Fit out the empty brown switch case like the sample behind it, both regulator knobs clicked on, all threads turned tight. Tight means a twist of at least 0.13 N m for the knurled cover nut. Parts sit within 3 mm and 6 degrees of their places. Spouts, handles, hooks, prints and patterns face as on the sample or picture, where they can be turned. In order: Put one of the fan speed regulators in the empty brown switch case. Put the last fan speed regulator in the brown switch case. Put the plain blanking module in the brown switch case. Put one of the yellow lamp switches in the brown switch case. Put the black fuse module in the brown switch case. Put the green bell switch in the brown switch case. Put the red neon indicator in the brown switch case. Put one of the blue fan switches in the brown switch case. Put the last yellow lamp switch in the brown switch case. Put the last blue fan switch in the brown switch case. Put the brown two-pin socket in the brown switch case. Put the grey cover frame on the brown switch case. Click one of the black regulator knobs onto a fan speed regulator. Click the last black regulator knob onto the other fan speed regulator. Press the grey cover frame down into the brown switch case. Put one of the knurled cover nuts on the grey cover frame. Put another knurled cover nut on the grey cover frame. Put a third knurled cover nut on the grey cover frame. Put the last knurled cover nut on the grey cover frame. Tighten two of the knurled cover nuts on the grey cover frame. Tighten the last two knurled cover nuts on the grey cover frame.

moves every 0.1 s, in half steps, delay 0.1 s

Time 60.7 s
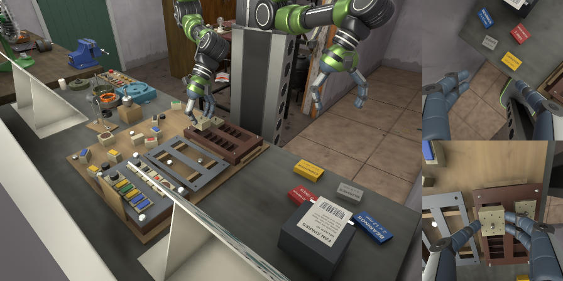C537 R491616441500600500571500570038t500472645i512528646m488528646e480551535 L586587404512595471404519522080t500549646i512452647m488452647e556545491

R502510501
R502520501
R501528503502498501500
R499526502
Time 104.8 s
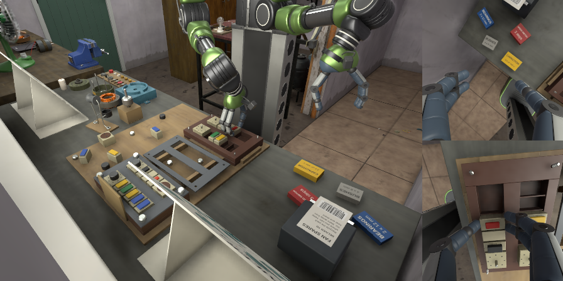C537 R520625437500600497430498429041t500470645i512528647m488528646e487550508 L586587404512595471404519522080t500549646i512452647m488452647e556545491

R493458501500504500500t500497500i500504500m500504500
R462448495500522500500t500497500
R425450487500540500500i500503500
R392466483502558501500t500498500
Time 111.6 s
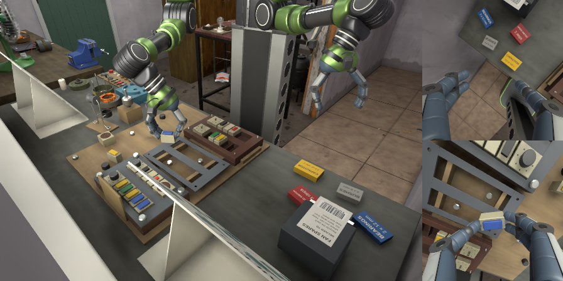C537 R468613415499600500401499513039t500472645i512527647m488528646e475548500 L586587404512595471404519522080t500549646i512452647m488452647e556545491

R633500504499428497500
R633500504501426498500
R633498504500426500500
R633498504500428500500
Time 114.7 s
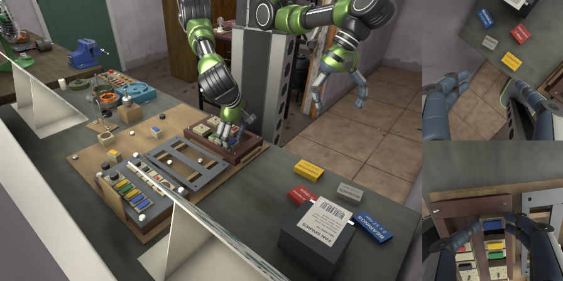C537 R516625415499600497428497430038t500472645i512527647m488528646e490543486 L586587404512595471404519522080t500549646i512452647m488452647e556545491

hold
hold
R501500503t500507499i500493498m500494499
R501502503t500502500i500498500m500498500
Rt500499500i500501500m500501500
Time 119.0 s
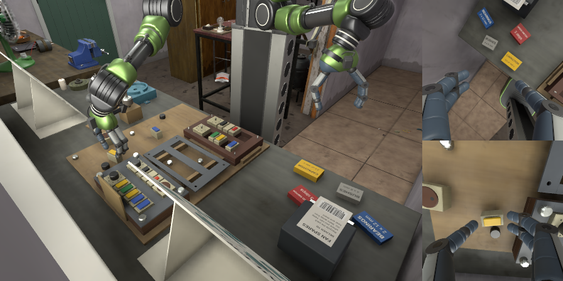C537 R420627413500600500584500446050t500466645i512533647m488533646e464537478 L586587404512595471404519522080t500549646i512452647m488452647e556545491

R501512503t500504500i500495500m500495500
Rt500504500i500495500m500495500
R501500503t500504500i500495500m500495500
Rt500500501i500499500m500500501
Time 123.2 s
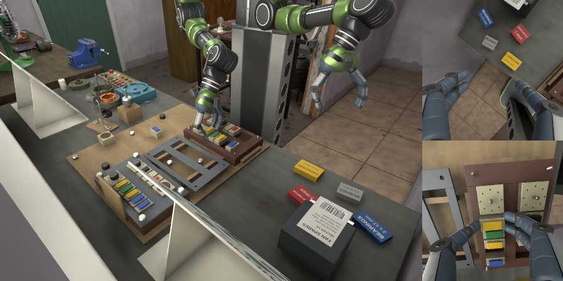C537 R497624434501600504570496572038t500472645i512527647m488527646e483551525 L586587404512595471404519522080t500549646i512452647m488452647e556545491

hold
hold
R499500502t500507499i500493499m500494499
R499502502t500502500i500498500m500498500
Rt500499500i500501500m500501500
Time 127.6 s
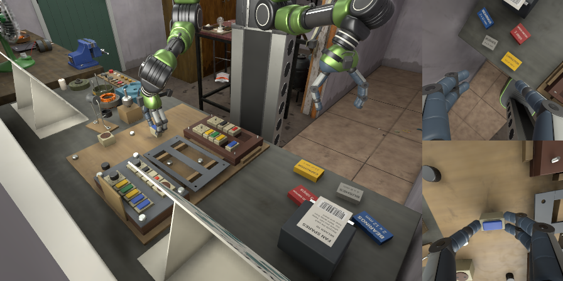C537 R449626446500600500566500425039t500472645i512527646m488527646e480551514 L586587404512595471404519522080t500549646i512452647m488452647e556545491

R546410475478520502500
R569432451465532501500
R582460427459544495500
R589480412458556488500
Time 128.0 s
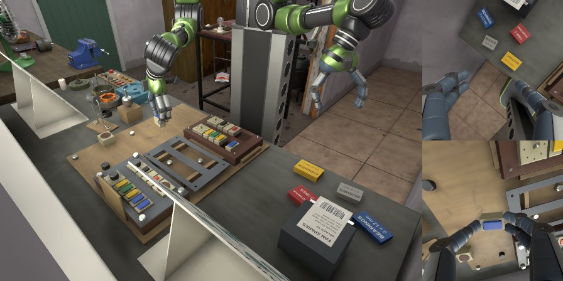C537 R457613440498599486556489418039t500472645i512527646m488527646e482551518 L586587404512595471404519522080t500549646i512452647m488452647e556545491

R595490409462568481500
R604494414471578474500
R610496431482586467500
R614498452496592463500
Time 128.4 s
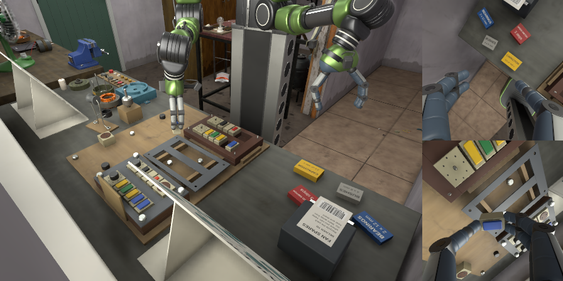C537 R473611424498594466517467407039t500472645i512527646m488527646e482551514 L586587404512595471404519522080t500549646i512452647m488452647e556545491

R616502478509594464500
R619504501525592468500
R620508510540586474500
R622512507554576482500
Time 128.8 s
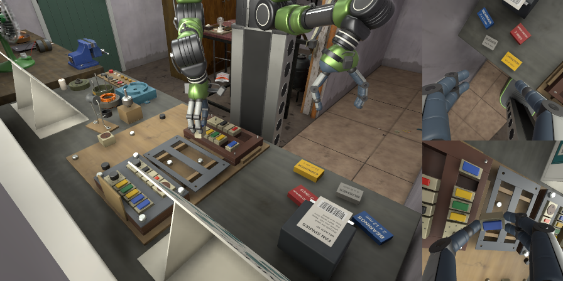C537 R493612420498596473460475412039t500472645i512527646m488527646e484550507 L586587404512595471404519522080t500549646i512452647m488452647e556545491

R607518498550560489500
R577524493535540495500
R544524495517524498500
R520514497505512498500
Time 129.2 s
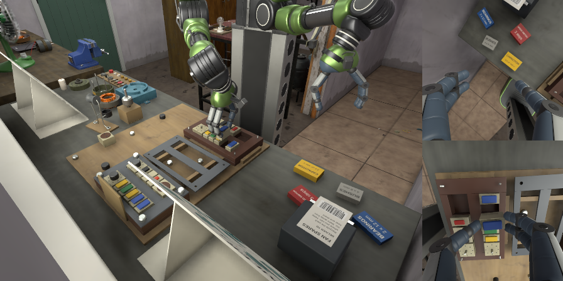C537 R510615420499600499432499427039t500472645i512527646m488527646e487546493 L586587404512595471404519522080t500549646i512452647m488452647e556545491

hold
hold
hold
R499500502
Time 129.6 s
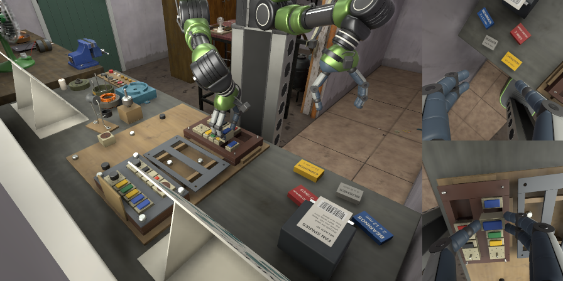C537 R511616420499600500429500429039t500472645i512527646m488527646e488545491 L586587404512595471404519522080t500549646i512452647m488452647e556545491

R500502500498500499500
R500510500496500500500
R499518502494500499500
R501524503
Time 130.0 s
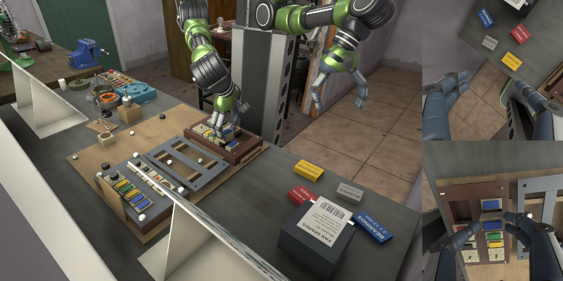C537 R511618419500600499429499429039t500472645i512527646m488527646e488545492 L586587404512595471404519522080t500549646i512452647m488452647e556545491

R501524503496500500500
R501524503
R499522502
R499520502
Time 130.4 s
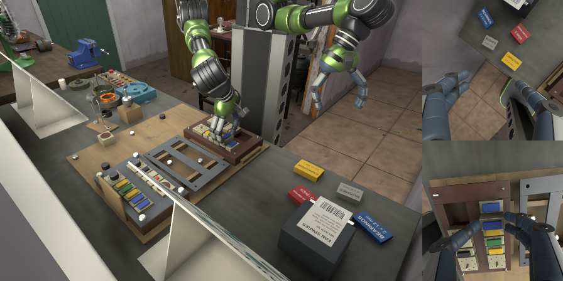C537 R511622419500600497429498429039t500472645i512527646m488527646e488545492 L586587404512595471404519522080t500549646i512452647m488452647e556545491

R499518502
R501512503
hold
hold
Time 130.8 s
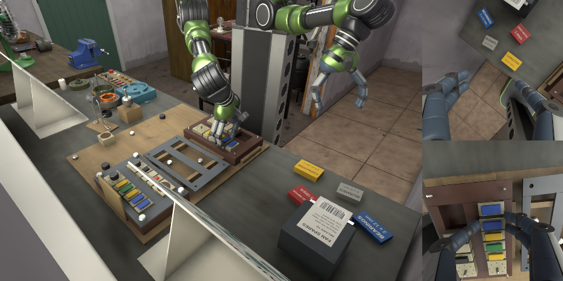C537 R511625420500600497429498429039t500472645i512527646m488527646e488545491 L586587404512595471404519522080t500549646i512452647m488452647e556545491

hold
R499500502t500507499i500494499m500494499
R499502502t500502500i500498500m500498500
Rt500499500i500501500m500501500
R501496503t500498500i500502500m500502500
R501476503t500497500i500504500m500504500
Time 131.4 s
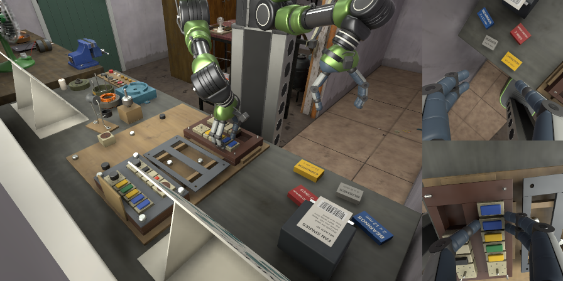C537 R511625419500600497429498429040t500471645i512528646m488528647e488545491 L586587404512595471404519522080t500549646i512452647m488452647e556545491

R494458503t500497500i500504500m500504500
R460448510m500504500
R422452516500502500500t500498500i500502500
R390466523497504501500i500502500
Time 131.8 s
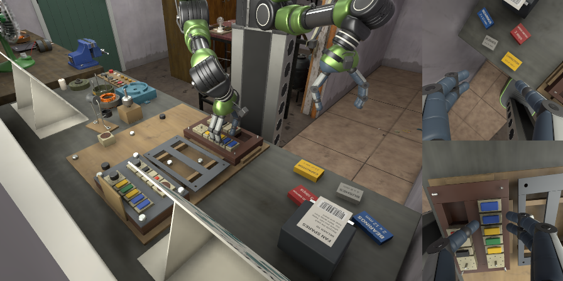C537 R510620420500600496429497429047t500467645i512532646m488532647e487546493 L586587404512595471404519522080t500549646i512452647m488452647e556545491

R375480526493508501500t500499500
R369492529487510502500t500499500
R367496528484512505500
R367496524482510508500
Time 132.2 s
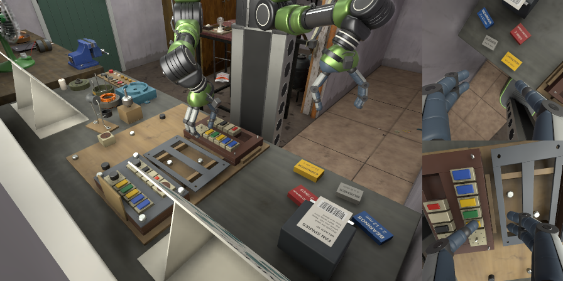C537 R490616423500600493427495432050t500466645i512533646m488533647e482548501 L586587404512595471404519522080t500549646i512452647m488452647e556545491

R368496518483510509500
R368496510485508510500
R366496505488506509500
R365496504491504511500
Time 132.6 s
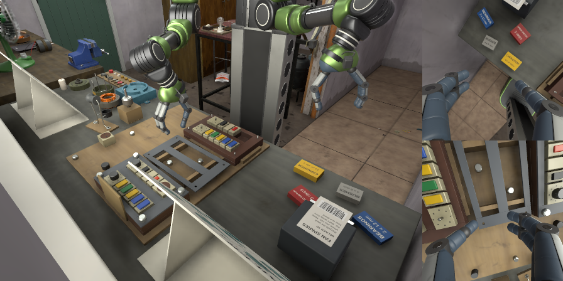C537 R466615426496598483423486438050t500466645i512533646m488533647e478550508 L586587404512595471404519522080t500549646i512452647m488452647e556545491

R365496504493504512500
R366498509496502511500
R367498512496500511500
R368498518499500511500
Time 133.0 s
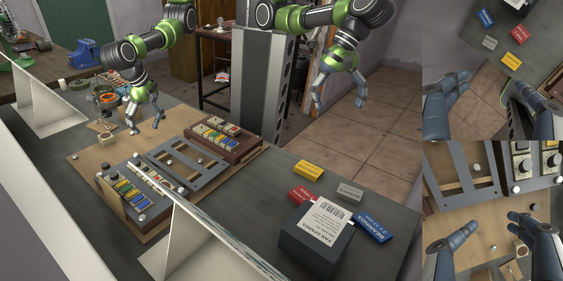C537 R443615427490597478423478440050t500466645i512533646m488533647e473549505 L586587404512595471404519522080t500549646i512452647m488452647e556545491

R368496522501500510500
R368498527505500507500
R374502532509498505500
R399520542514498499500
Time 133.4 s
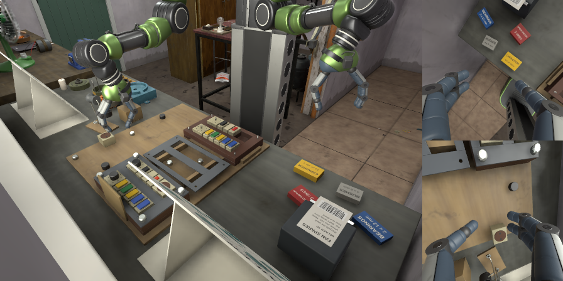C537 R419614430485596479424475440050t500466645i512533646m488533647e465547501 L586587404512595471404519522080t500549646i512452647m488452647e556545491

R431538549518496492500
R465542538519496487500
R485532522516498488500
R498516508511500492500
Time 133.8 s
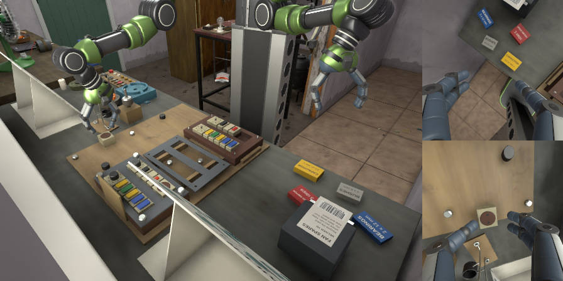C537 R405620438489599487425483436050t500466645i512533646m488533647e455542495 L586587404512595471404519522080t500549646i512452647m488452647e556545491

hold
hold
hold
hold
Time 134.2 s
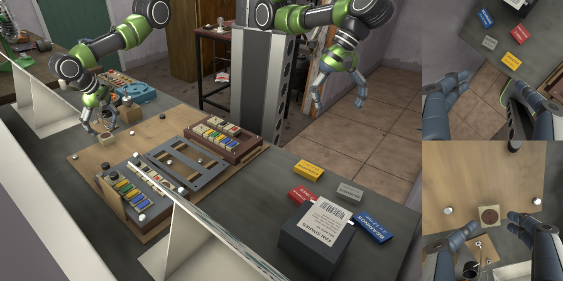C537 R405622439492599492424489436050t500466645i512533646m488533647e452540492 L586587404512595471404519522080t500549646i512452647m488452647e556545491

hold
R502504501504498497500
R503512499507498492500
R501520498511498488500
R503526499512498486500
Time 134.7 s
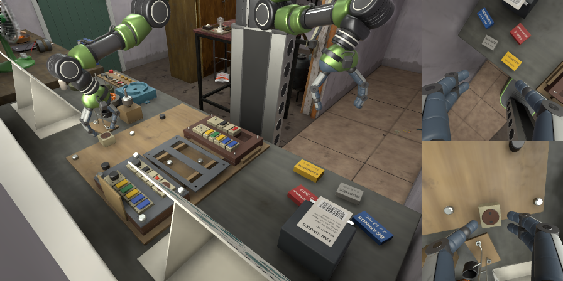C537 R405623439494600494424491435050t500466645i512533646m488533647e451539491 L586587404512595471404519522080t500549646i512452647m488452647e556545491

R502528501
R503528502505500496500t500504500i500496500m500496500
R503520502i500495500m500495500
R503510502t500504500m500495500
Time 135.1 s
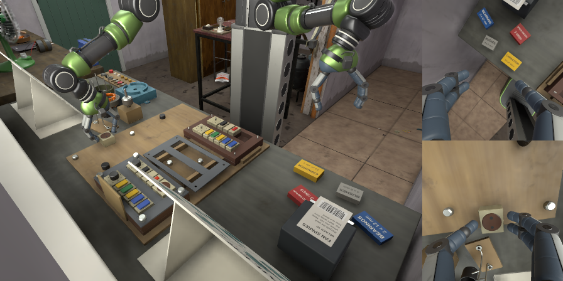C537 R405628438500600499425500434049t500466645i512533646m488533647e444532483 L586587404512595471404519522080t500549646i512452647m488452647e556545491

Rt500504500i500495500m500495500
Rt500504500i500495500m500495500
Rt500500501i500499500m500499500
Rt500504499i500498499m500497499
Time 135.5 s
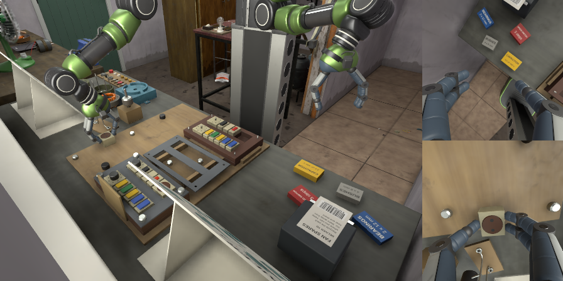C537 R405629438500600500425500434041t500470646i512528647m488528647e443531482 L586587404512595471404519522080t500549646i512452647m488452647e556544491

Rt500509497i500495498m500494498
Rt500512497i500493498m500492498
R501488503t500510497
R501470503t500510498i500492499m500491498
R501458503495500504500
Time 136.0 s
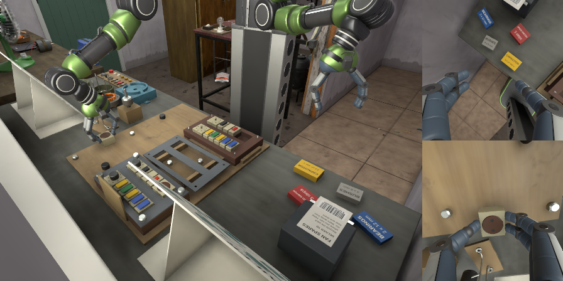C537 R405629438500600500425500434039t500472645i512528646m488527646e443531482 L586587404512595471404519522080t500549646i512452647m488452647e556545491

R502456501486500513500
R501450494477502521500
R497436480471504527500
R515430469472504525500
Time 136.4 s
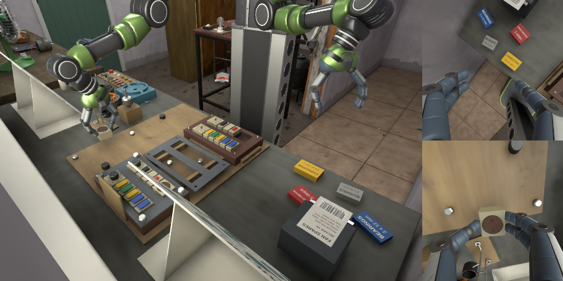C537 R405621438492599491425488435039t500472645i512527647m488527646e451539491 L586587404512595471404519522080t500549646i512452647m488452647e556545491

R551442462474504518500
R591462464481504510500
R615480471486504501500
R625492481490504497500
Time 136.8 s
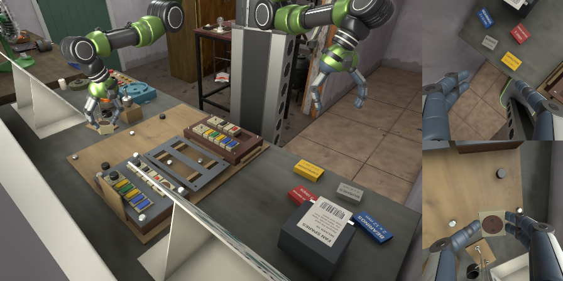C537 R414612431481596478425471440039t500472645i512527647m488527646e463546500 L586587404512595471404519522080t500549646i512452647m488452647e556545491

R630498489495504493500
R630500493499502490500
R630500497500502488500
R628500501501500489500
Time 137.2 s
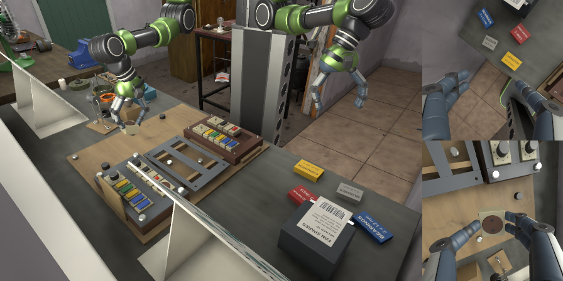C537 R436611428484596475423473443039t500472645i512527647m488527646e472549507 L586587404512595471404519522080t500549646i512452647m488452647e556545491

R630502506502500488500
R630502509505498487500
R628502513507498488500
R626500516510496490500
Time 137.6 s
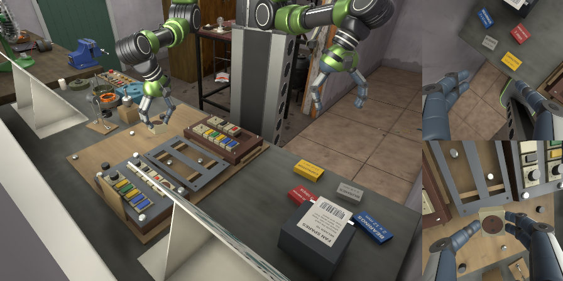C537 R458612429491597477421479442039t500472645i512527647m488527646e478550512 L586587404512595471404519522080t500549646i512452647m488452647e556545491

R626502521513494489500
R627502519515492490500
R627502514515492490500
R630502506517490494500
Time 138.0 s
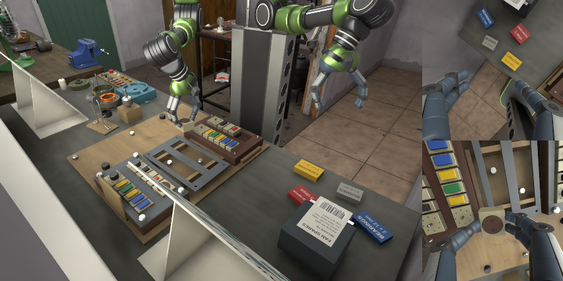C537 R480612432497599485422488438039t500472645i512527647m488527646e481551515 L586587404512595471404519522080t500549646i512452647m488452647e556545491

R629502499519488495500
R630502493518488496500
R630502493517488498500
R628502492513490498500
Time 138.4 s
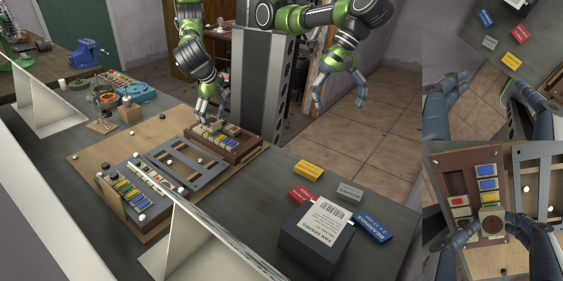C537 R503613432499600495426497432039t500472645i512527647m488527646e484550509 L586587404512595471404519522080t500549646i512452647m488452647e556545491

R626502493
R606508495
R574516498
R539520499
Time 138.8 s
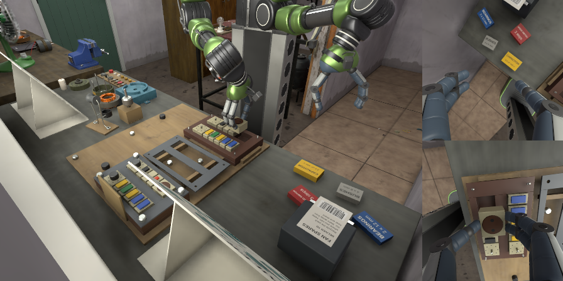C537 R523614430500600500429500430039t500472645i512527647m488527646e489548501 L586587404512595471404519522080t500549646i512452647m488452647e556545491

hold
hold
R501500503
hold
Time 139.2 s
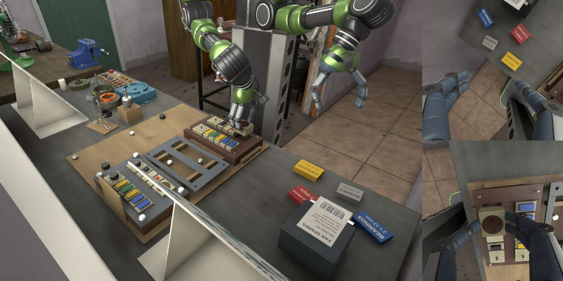C537 R527616430500600500429500430039t500472645i512527647m488527646e490548500 L586587404512595471404519522080t500549646i512452647m488452647e556545491

hold
hold
R499508502497498501500
R499518502494496499500
R498526503i500491498
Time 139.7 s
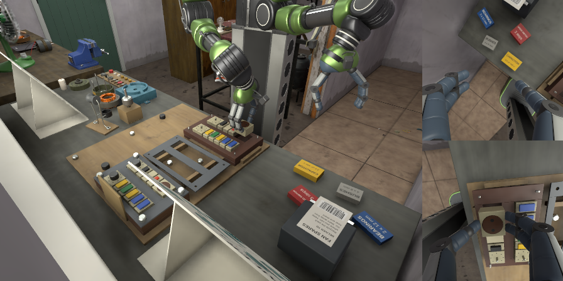C537 R527617430500600499429500429039t500472645i512527647m488527646e490548500 L586587404512595471404519522080t500549646i512452647m488452647e556545491

R498526503496498500500
R499524502
R501522503
R501520503
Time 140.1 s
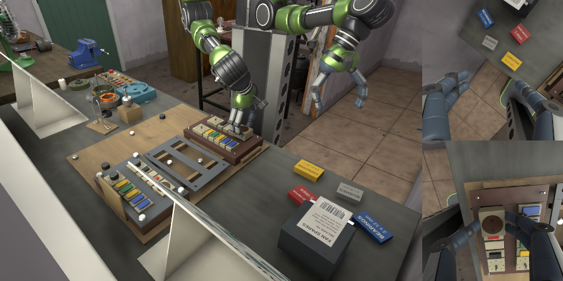C537 R526622430501600497430498429039t500472645i512527647m488527646e490548500 L586587404512595471404519522080t500549646i512452647m488452647e556545491

R501518503
hold
hold
hold
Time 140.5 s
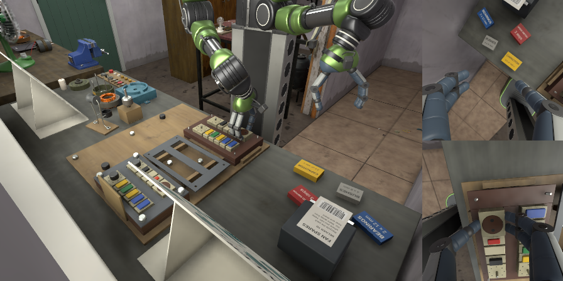C537 R527625430500600497430498429039t500472645i512527647m488527646e490548500 L586587404512595471404519522080t500549646i512452647m488452647e556545491

hold
R499502502t500505499i500496499m500496499 L487504490
R499504502t500501500i500499500m500499500 L472510477
R499502502t500498500i500502500m500502500 L455518461
R501498503t500497500i500503500m500503500 L460516468
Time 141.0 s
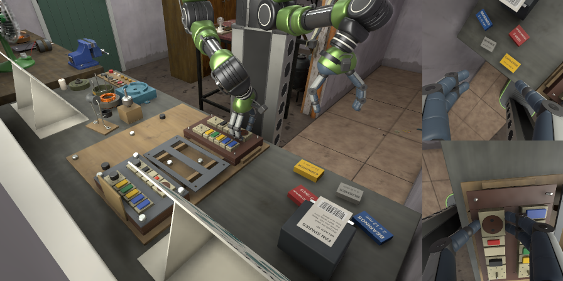C537 R526625430501600497430498429040t500471645i512528647m488528647e490548499 L583588401512595471404519522080t500549646i512452647m488452647e558545492

Rt500496500i500504500m500504500
Ri500504500m500504500
L499498502
Rt500498500m500502500
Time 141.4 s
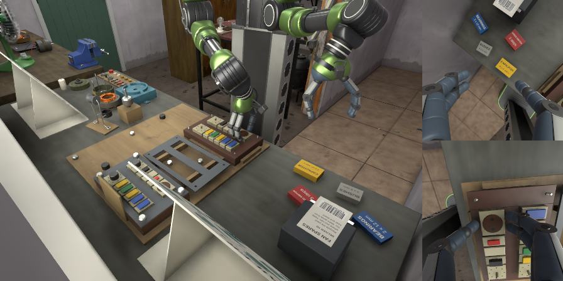C537 R527625430500600497430498429048t500467645i512532647m488532647e490548499 L579590398512595471404519522080t500549646i512452647m488452647e562546491

hold
Ri500501500
hold
hold
L502498505
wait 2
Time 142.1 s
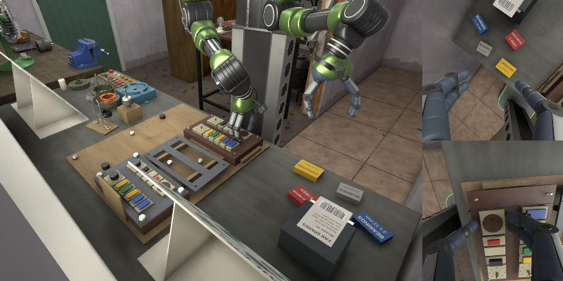C537 R527625430500600497430498429050t500466645i512533647m488533647e490548500 L579590398512595471404519522080t500549646i512452647m488452647e562546491

hold
R499480502 L493506484
R495460502500504500500t500496500i500504500m500505500 L484514463
R471440498502520497500t500487500i500513500m500513500 L468528434502502501500
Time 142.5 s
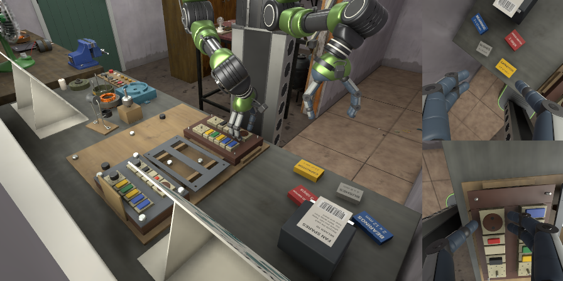C537 R526624430500600497430498429051t500466645i512533647m488533647e490548500 L579590397512595471404519522080t500549646i512452647m488452647e562546491

R440436492506540494500t500486500i500514500m500514500 L452538418503504504500
R407452486509562489500m500511500 L430544417505508507500
R383476484511578485500t500495500 L407544429508512509500
R372492483509586484500 L390540452511518513500
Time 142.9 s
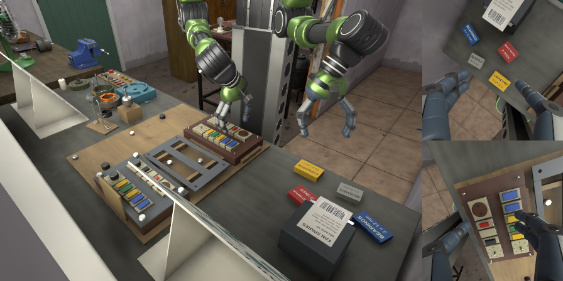C537 R516614428505600500414504449077t500452645i512546647m488546647e487549504 L570597383509596473405516525080t500549646i512452647m488452647e569549481

R367498483507588483500 L380536473514522515500
R368500485504590481500 L375530494517524519500
R368500485501590482500 L373526509519526520500
R368500485498590483500 L373524518521526519500
